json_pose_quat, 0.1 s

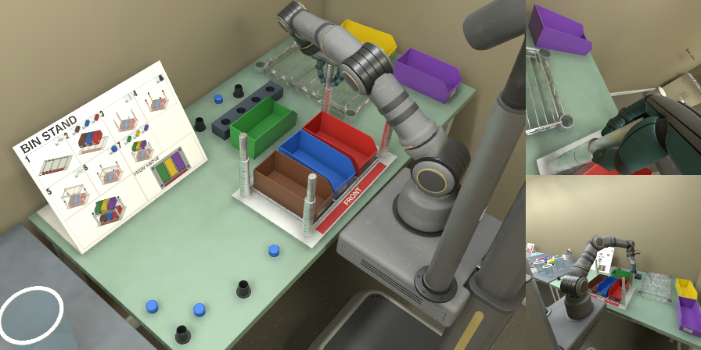R 470 -160 169, 0 0 -100, -88 -48 0, 15, tips 14 23 105, 19 52 106, 3 50 105. Base. Camera -201 884 1146, 44 -51 -74, -75 -66 1
{"arm": {"position": [0.470, -0.160, 0.169], "rotation": [0.000, -0.861, 0.509, -0.002], "gripper": 0.015, "thumb": [0.014, 0.023, 0.105], "index": [0.019, 0.052, 0.106], "middle": [0.003, 0.050, 0.105]}, "base": [0.000, 0.000, 0.000]}

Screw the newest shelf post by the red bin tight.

{"arm": {"position": [0.470, -0.159, 0.170], "rotation": [0.000, -0.972, 0.235, -0.001], "gripper": 0.021, "thumb": [0.014, 0.019, 0.105], "index": [0.019, 0.056, 0.106], "middle": [0.003, 0.054, 0.105]}}
